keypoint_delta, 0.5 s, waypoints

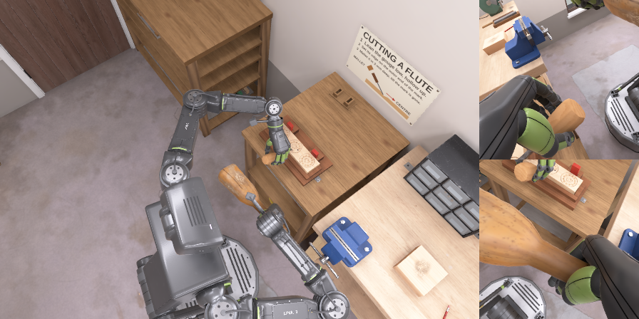R 52 1242 334, -41 91 -2, 70 33 64, 0, tips 13 50 118, 20 40 121, 5 35 117, -11 44 118, -27 46 108. L 99 1291 598, -24 95 -19, -53 4 85, 32, tips 16 -22 124, 20 -70 126, 4 -68 125, -13 -64 122, -27 -63 109. Base. Camera 2278, -2 91 42, 100 2 0

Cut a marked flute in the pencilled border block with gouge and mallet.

R502499498497499504497498504t508530481i497476483m499500501r500500500l501500500 L494509505504498486489499511t501462486i500523492m501511496r500505498l500499500 B500500500
